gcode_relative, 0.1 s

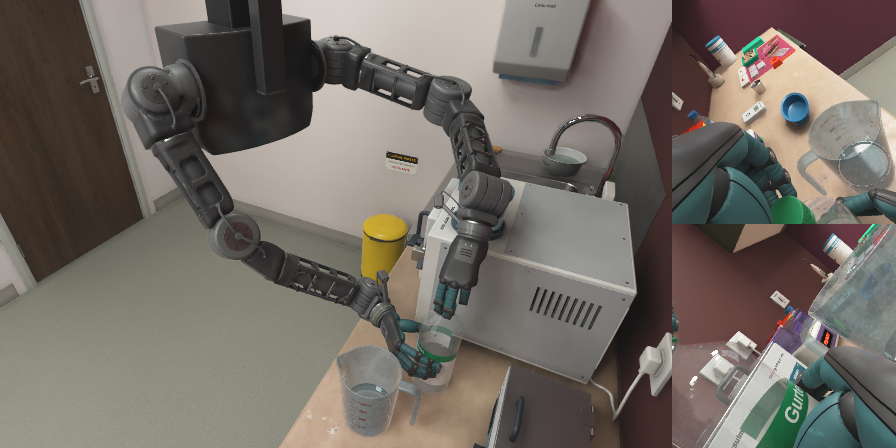R 631 16 105, 90 44 -4, 44 -90 0, 72, tips 14 3 125, 21 92 128, 4 89 125, -12 90 122. L 630 17 242, 1 0 -100, -37 93 -1, 27, tips 14 -26 124, 24 -68 125, 6 -68 124, -10 -43 56. Base. Camera 923 -544 826, -61 56 -56, 67 74 1

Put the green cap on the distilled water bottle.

T1 G91 G1 X0.0 Y0.0 Z0.0 A0.0 B0.0 C0.0 S57.1
T2 G91 G1 X-0.4 Y0.0 Z-0.8 A0.0 B0.0 C0.0 S12.2
T2 M100 (thumb) -0.5 7.5 3.3
T2 M100 (index) 0.9 -4.4 1.5
T2 M100 (middle) -0.4 -2.4 1.2
